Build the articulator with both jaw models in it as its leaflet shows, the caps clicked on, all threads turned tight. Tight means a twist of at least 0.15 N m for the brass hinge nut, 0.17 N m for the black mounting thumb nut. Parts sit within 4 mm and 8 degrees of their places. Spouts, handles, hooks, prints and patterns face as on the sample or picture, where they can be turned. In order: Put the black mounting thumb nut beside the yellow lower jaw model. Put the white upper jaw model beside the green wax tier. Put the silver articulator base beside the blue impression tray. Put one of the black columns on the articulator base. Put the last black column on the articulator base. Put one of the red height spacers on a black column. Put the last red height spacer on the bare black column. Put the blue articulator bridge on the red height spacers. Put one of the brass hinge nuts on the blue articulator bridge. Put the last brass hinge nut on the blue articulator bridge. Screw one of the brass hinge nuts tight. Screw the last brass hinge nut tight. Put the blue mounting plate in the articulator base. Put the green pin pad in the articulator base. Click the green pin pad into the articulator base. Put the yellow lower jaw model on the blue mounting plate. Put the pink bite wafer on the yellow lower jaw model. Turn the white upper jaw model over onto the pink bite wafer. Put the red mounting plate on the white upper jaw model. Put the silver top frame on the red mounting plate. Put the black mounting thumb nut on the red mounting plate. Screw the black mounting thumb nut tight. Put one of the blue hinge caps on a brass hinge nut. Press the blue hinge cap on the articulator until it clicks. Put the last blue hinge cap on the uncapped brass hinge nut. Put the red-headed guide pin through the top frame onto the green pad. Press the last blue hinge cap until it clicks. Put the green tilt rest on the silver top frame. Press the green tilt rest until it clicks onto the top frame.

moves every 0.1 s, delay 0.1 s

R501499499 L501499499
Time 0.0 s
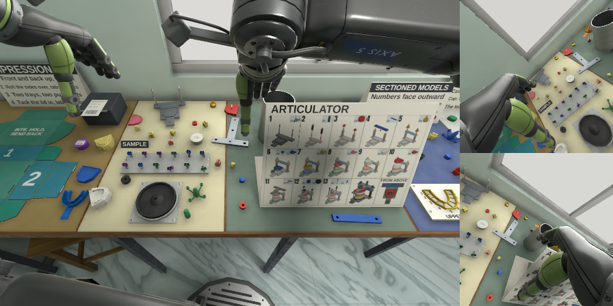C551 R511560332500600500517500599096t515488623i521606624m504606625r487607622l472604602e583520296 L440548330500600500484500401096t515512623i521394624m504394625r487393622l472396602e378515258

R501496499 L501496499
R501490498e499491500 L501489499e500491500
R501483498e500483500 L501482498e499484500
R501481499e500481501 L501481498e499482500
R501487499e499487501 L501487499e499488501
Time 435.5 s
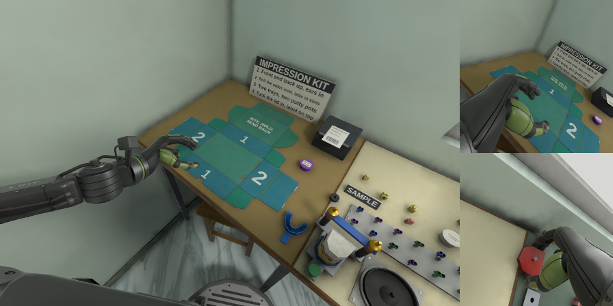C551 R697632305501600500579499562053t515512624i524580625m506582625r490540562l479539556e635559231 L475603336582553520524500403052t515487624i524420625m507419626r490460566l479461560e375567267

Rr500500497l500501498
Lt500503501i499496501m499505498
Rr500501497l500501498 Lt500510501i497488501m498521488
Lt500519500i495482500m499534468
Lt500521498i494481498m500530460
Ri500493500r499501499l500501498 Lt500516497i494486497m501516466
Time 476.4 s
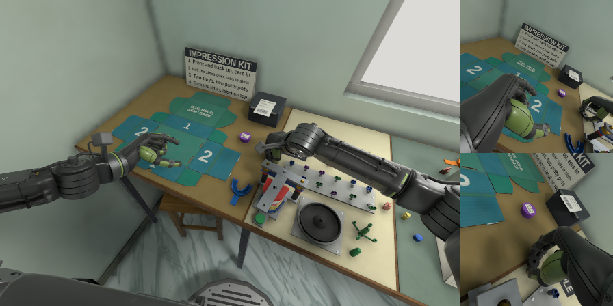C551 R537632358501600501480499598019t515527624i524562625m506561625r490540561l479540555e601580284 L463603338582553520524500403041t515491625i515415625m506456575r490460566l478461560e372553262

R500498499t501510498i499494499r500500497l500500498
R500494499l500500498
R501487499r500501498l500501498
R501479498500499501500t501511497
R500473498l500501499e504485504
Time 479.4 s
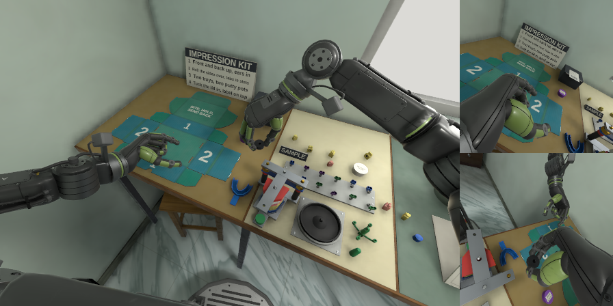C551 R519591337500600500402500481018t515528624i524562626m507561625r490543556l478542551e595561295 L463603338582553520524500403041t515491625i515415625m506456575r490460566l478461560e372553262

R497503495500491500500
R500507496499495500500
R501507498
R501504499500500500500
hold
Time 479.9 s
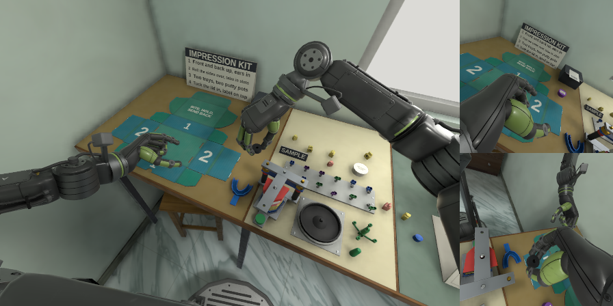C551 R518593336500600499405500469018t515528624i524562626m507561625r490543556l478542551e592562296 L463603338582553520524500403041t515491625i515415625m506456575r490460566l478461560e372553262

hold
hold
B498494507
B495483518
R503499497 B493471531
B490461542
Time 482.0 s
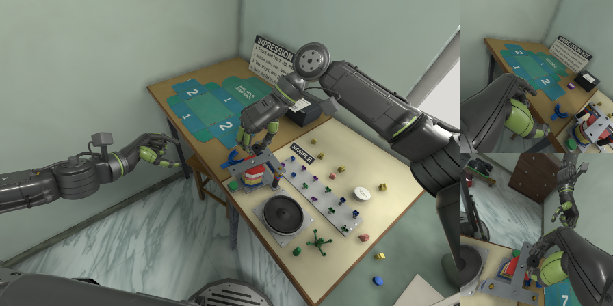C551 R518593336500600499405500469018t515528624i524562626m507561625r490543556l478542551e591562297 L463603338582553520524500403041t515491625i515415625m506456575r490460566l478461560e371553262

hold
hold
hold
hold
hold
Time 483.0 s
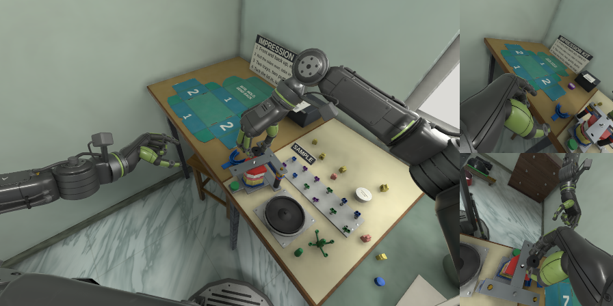C551 R518597336500600500405500469018t516528624i524562626m506561625r490543556l478542551e592564296 L463603338582553520524500403041t515491625i515415625m506456575r490460566l478461560e372553262

R500507499
R501503499
R501500499
hold
hold
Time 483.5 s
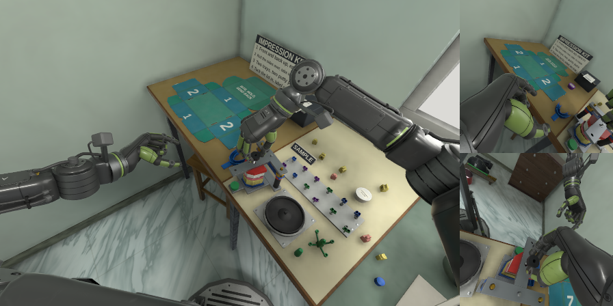C551 R518601336500600500405500469018t516528624i524562626m506561625r490543556l478542551e592566295 L463603338582553520524500403041t515491625i515415625m506456575r490460566l478461560e372553262

R500499499501500500500
R499501498
R499503498
R500503498
R501503499
R501503499
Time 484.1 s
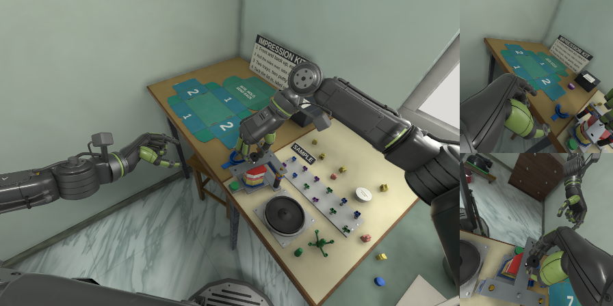C551 R518602336500600501405501469018t516528624i524562626m506561625r490543556l478542551e592567295 L463603338582553520524500403041t515491625i515415625m506456575r490460566l478461560e372553262

R501504499
R501504498
R501503498
R501503499t500512497i499492497
R501502499
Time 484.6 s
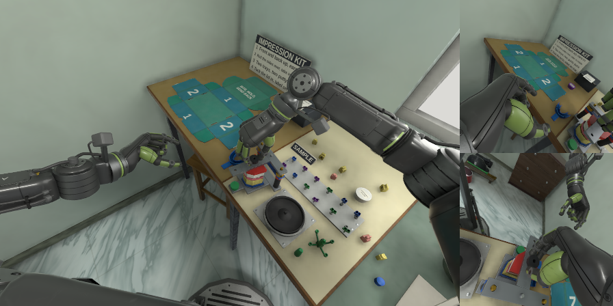C551 R518605336500600501405501469018t516528624i524562626m506561625r490543556l478542551e592568295 L463603338582553520524500403041t515491625i515415625m506456575r490460566l478461560e372553262

hold
hold
R501499499 L508501496501499498500
L518504492502497496500
L531508487502495493500
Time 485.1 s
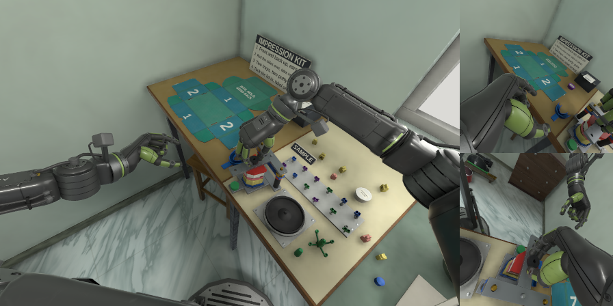C551 R518606336500600501405501469018t515528624i525561625m506561625r490543556l478542551e592569295 L465603337583551522525500403041t515491625i515415625m506456575r490460566l478461560e373558262

L542510483503494491500
L548512481504493489500
L550512481505492488500e539581495
L549513484505492488500e547576489
L546514489504492489500e551564485
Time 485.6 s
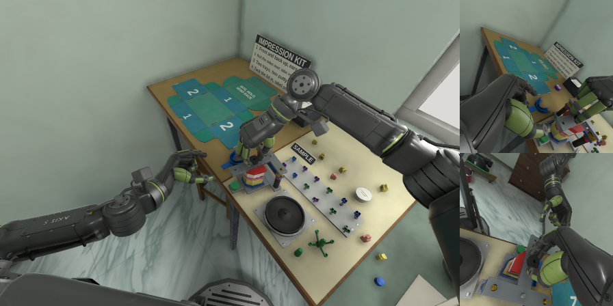C551 R518606336500600501405501469018t515528624i525561625m506561625r490543556l478542551e592569295 L487609330587535534536501407041t515491625i515415625m506456575r490460566l478461560e384589263

L535512495503494492500e542544486
L522508499503497495500e530528487
L510504499501499497500
Rt502512497 L503501499500499499500
hold
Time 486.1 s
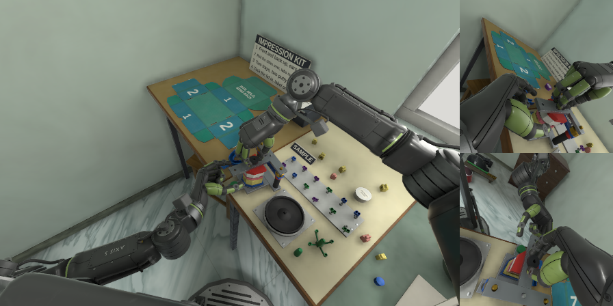C551 R517606336500600501405500469018t515528624i525561625m506561626r490543556l478542551e591569295 L502615328587522544545500411041t515491625i515415625m506456575r490460566l478461560e403611256

hold
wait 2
L500498499
L499498500
hold
L500499499
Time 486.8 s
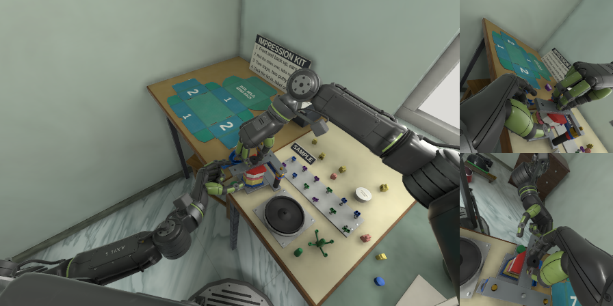C551 R518606336500600501405501469018t515528624i525561625m506561626r490543556l478542551e591569295 L502614328587522544545500411041t515491625i515415625m506456575r490460566l478461560e403611256

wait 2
L504501500
L508504502
L513506505500501501500
L518506508
L519505508
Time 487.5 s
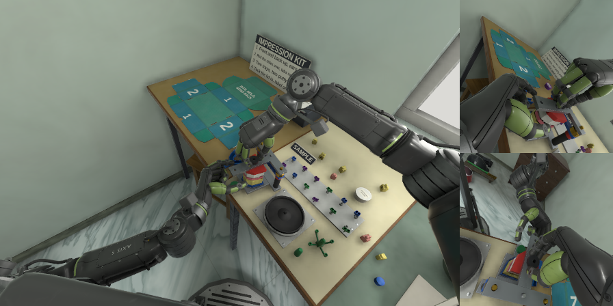C551 R518606336500600501405501469018t515528624i525561625m506561626r490543556l478542551e591569295 L505616330587522544545501411041t515491625i515415625m506456575r490460566l478461560e406613257

Rt503513497i498492498 L518504507
L515502506
L511501504e511503508
L506500502
L503499500
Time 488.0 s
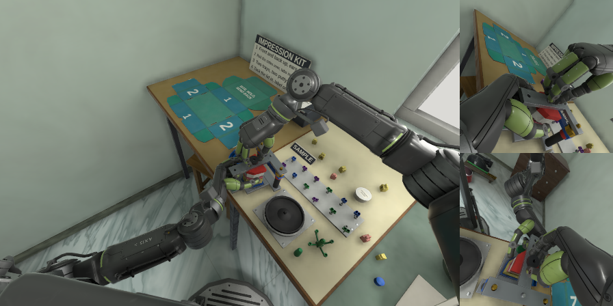C551 R517606336500600501405500469018t516528624i524562626m506561626r490543556l478542551e591569295 L514619334587522544545501410041t515491625i515415625m506456575r490460566l478461560e415617262

L501500499
hold
Lt500495500i500505500
hold
Li500505500
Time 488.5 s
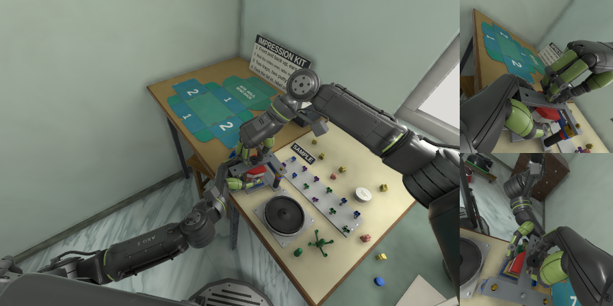C551 R517606336500600501405500469018t516528624i524562626m506561626r490543556l478542551e591569295 L515619334587522544545501410038t515489625i515417625m506456575r490460566l478461560e416618262

Lt500496500i500505500
Li500505500
Lt500497500i500505500
Rt501510498m501496499 Lt500496500i500499500
Rt500509498i498493498m501497499 Lt500500499i500501500
Lt501490498i501512498m500500498r500500499l501500499
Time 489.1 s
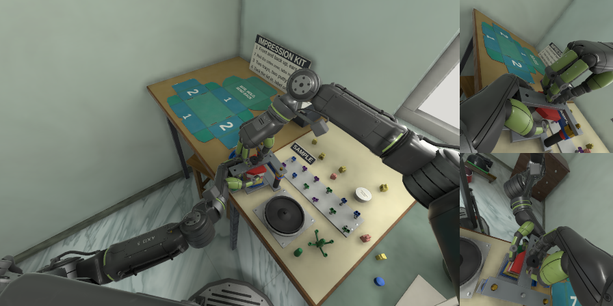C551 R517606336500600501405500469019t516528625i524562626m506561626r490543556l478542551e591569295 L515619334587522544545501410030t515484625i515422626m506456575r490460566l478461560e416618262

R500499499 Lt501480496i502524495m500500497r500500497l501500497
Lt502472494i503530492m500500497
L501499499m500500497r500500497
L501500499t502471493i504529492m500500497r500500497l501500498
Lm500500497l501500498
Rt501511497 L501500499m500500497r500500497l500500498
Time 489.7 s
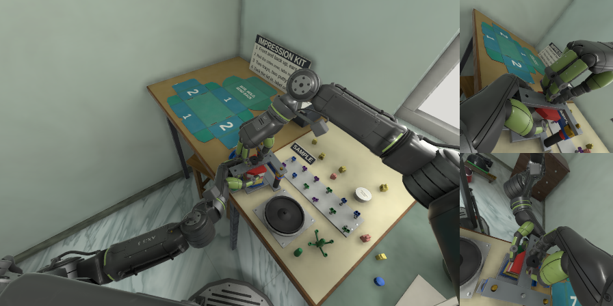C551 R517606336500600501405501469019t516527625i523562626m507561626r490543556l478542551e591569295 L515619334587522544545501410027t515483624i514425625m506456570r490460562l479461556e416618262

Lm500500497r500500497l500500498
hold
Lm500500497r500499497l500499498
hold
Rt500512497m499496498
L501500500500501500500m500499498r500499499l500499499
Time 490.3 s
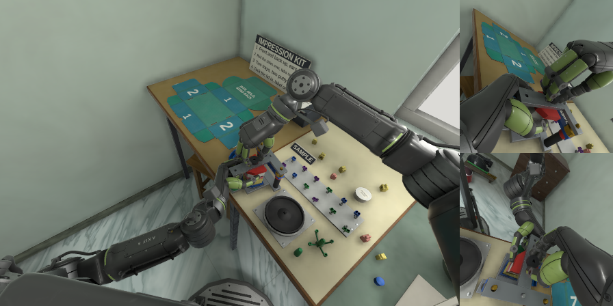C551 R517606336500600501405500469019t516527624i523562626m507561626r490543556l478542551e591569295 L515619334587522544545501410027t515483624i514425625m506456565r490459557l479460552e416618262

hold
Ri499492498 L501500500500501500500
Rt501513497 Lr499499499l500499499
hold
hold
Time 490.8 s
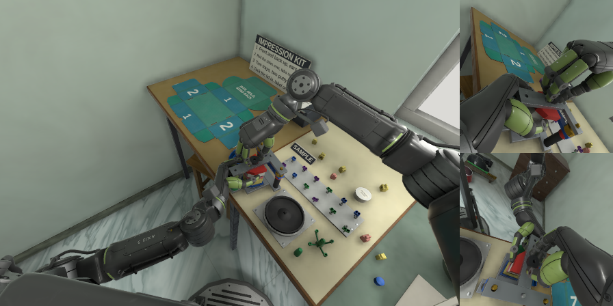C551 R518606336500600501405501469018t515527624i524561626m506561625r490543556l478542551e591569295 L515619335588522542543501410028t515483624i514425625m506455563r490458556l478458551e416617262

Re502493501
Re505483502
Re506478502
Re505476502
Re504474502
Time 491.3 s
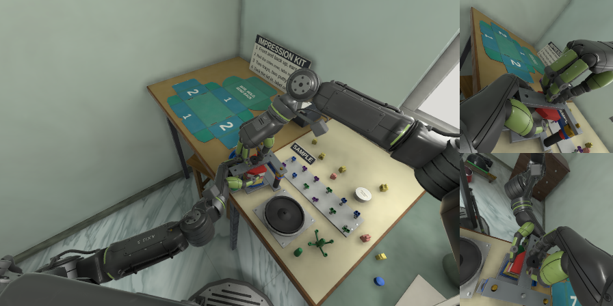C551 R518606336500600501405501469018t515527625i524561626m506560625r490543556l478542551e593563296 L515619335588522542543501410028t515483624i514425625m506455563r490458556l478458551e416617262

Re501475503
Re500479502
hold
Re499495501
hold
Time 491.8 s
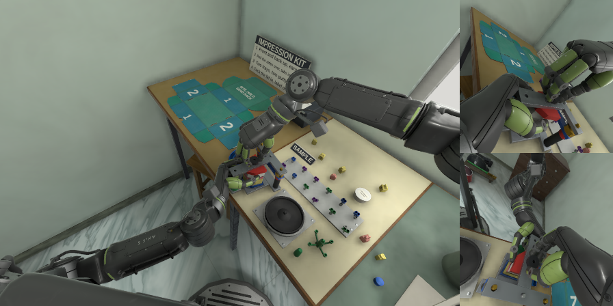C551 R518606336500600501405501469018t515527625i524561626m506560625r490543556l478542551e594552297 L515620335588522542543501410028t515483624i514425625m506455563r490458556l478458551e416617262

hold
hold
Rt500507499i500496499m500499500
Rt499500500i500499500m500499500
Rt500498500i500502500m500502500
Rt500496500i499505500m500504500
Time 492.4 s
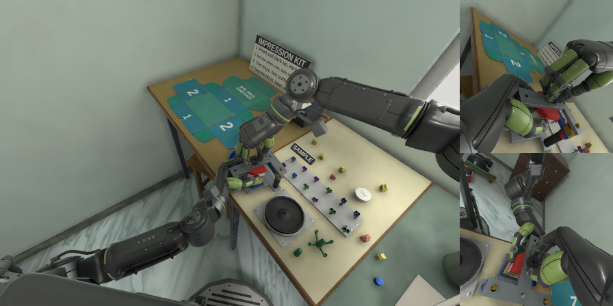C551 R518606336500600501405500469020t515526625i524561626m506561626r490543556l478542551e594551297 L515620335588522542543501410028t515483624i514425625m506455563r490458556l478458551e416617262

Rt500496499i500509499m500508499r500499502l500499501
Ri500507500m500507500r500497503l501497503
Rt500501500i500503500m500504500r500498506l500499504
Rt500503500r500499504l500499503 Lt500471493r500499500
R501500499r500500503l500499506
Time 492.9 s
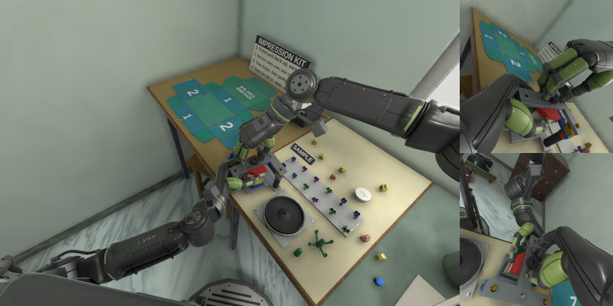C551 R517606336500600501405501469031t515522624i524569626m506569625r490540560l478540554e594551297 L515620335588522542543501410028t515483624i514425625m506455563r490458556l478458551e416618262

R503500500r500500502
R504500500t500503500i500497499m500499500r500500505
Rt501510498i500493498m500495498r500500502l501501500
Rt502519495i499489497m500491497r500500499l501501498
Rt500502500i500499500m500499500r500500501l501500501
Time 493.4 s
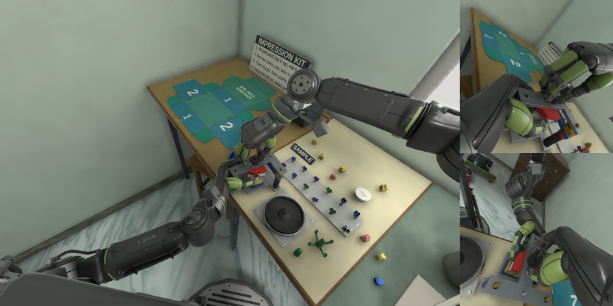C551 R518606336500600501405500469021t515529624i523565625m506566624r490540565l479539559e594551296 L515620335588522542543500410028t515483624i514425625m506455563r490457556l478458551e416618262

Rt501509498i499495499m500498500r500500499l500500499
Rt502518494i499491497m500494498r500501498l500500498
Rt502522492i499489496m500491496r500500497l501500497
Ri499488497m500491497r500500497l501501498
Rt502519493i498489497m500492497r500500497l501501498
Rt502518494i498490497m500493498l500500498
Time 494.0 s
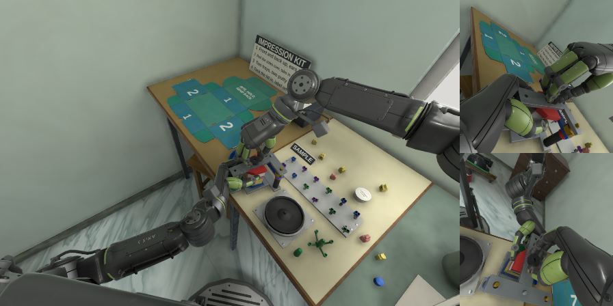C551 R519606336500600501405501469017t515531623i524564625m506563624r490541562l479539556e594551296 L515620335588522542543500410028t515483624i514425625m506455563r490457556l478458551e416617262

Rt502516495i498491497m500494498r500501497l500500498
Rt502513496i499493498m500496498l500500498
Rt501511497i499494499m500497499r500501497l500501498
Rt501510498i499495499l500501498
Rt501509498m500498500r499501498
R499499499t501505499i499497499m500499500l500501499
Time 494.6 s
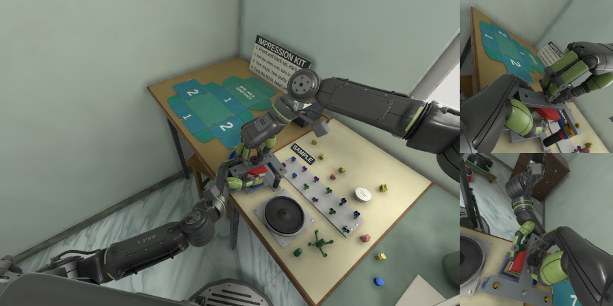C551 R518606336500600501405500469019t515530624i523564625m506563624r490542556l478541552e594551296 L515620335588522542543500410028t515483624i514425625m506455563r490457556l478458551e416618262

Rt501504499i500497499m500499500r500501500
Rt501504499m500501500r500500501l500500501
Ri500498500r500500502l501499502
hold
Rt501506499m500499500
R500499498500501500500i499497499
R500499498500506500500t501507498m500498499r500500499l500501499
R501500499500523500500t501509498i499495499m500497499
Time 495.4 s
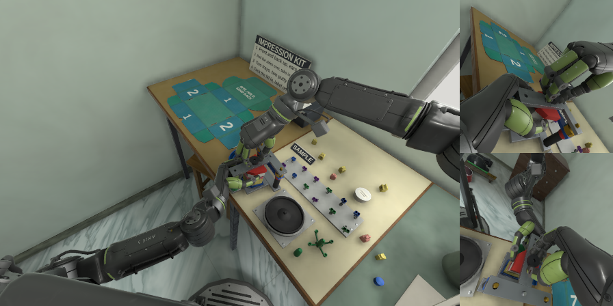C551 R518606336500600501404501471020t515529624i523564625m506564625r490542558l479541553e595551296 L515620335588522542543500410028t515483624i514425625m506455563r490457556l478458551e416617262

R501500499500539500500i500496499e523483486 Le501501501
R500499498500542500500t501509498i500495499r500501499l500500499e519471487
R500499498500538500500
R500500498500535500500t502507499e501467495
R500500498499532501500t502506499i499496499m500498500
